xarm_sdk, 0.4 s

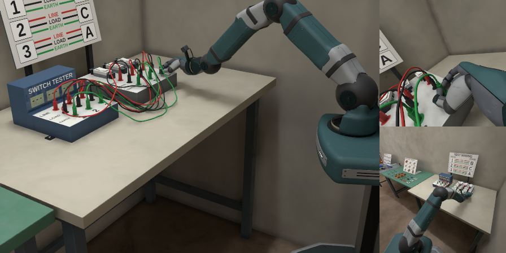R 701 -413 63, 91 6 -40, 7 -100 1, 2, tips 22 34 106, 19 56 108, 6 45 63. Base. Camera 374 1338 667, 11 -90 -43, -99 -12 -1
arm.set_servo_cartesian([700.9, -413.4, 62.7, 179.2, -66.2, 4.7])
arm.set_gripper_position(17)
arm.move_thumb(21.9, 33.7, 106.3)
arm.move_index(19.0, 55.8, 107.9)
arm.move_middle(6.2, 45.4, 62.9)
base.move(0.0, 0.0, 0.0)

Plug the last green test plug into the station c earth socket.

arm.set_servo_cartesian([696.5, -414.9, 65.6, 179.7, -66.1, 4.2])
arm.set_gripper_position(196)
arm.move_thumb(18.0, 18.5, 106.4)
arm.move_index(16.7, 72.4, 106.8)
arm.move_middle(6.2, 44.4, 68.9)
